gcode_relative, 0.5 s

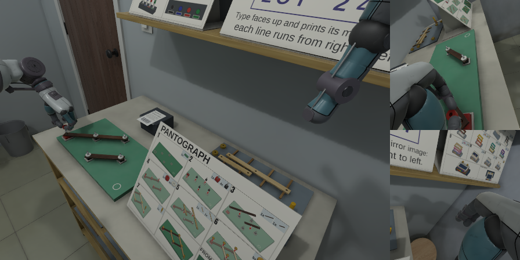R 590 -99 522, 0 -1 -100, 87 -50 0, 119, tips 21 -14 152, 30 130 154, 6 130 155. L 314 764 65, -3 -2 -100, -61 79 0, 5, tips 25 -39 134, 27 -72 136, 9 -55 85. Base. Camera 334 -136 609, 48 66 -58, 83 -56 6

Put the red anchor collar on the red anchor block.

T2 G91 G1 X-0.6 Y-3.0 Z-14.7 A2.3 B2.1 C0.0 S0.0
